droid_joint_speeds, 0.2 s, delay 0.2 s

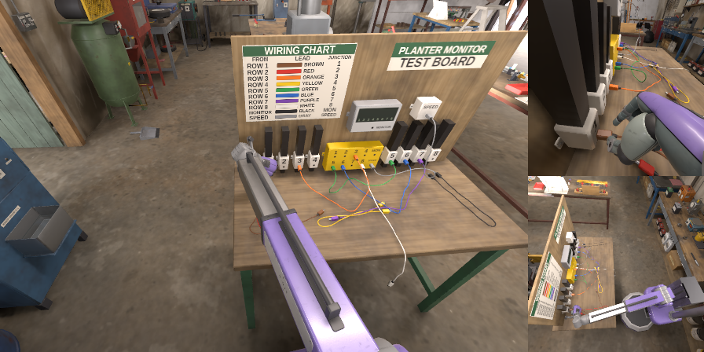R joints -7 84 275 -43 -77 137, 879 -33 954, 54 -10 -84, -32 -94 -10, 3, tips 12 33 120, 15 69 123, 7 32 71, -7 29 65, -17 31 57. Torso joints 705. Base. Camera 39 156 1692, 72 -14 -67, -19 -98 0

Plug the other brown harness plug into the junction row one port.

[0.07, -0.02, -0.161, -0.11, -0.25, 0.30, 0.88, 0.006, 0.030, 0.002, 0.000, -0.010, 0.000, -0.005, 0.012, 0.034, -0.002, 0.006, 0.025, -0.002, 0.006, 0.027, 0.000, 0.000, 0.000, 0.00]
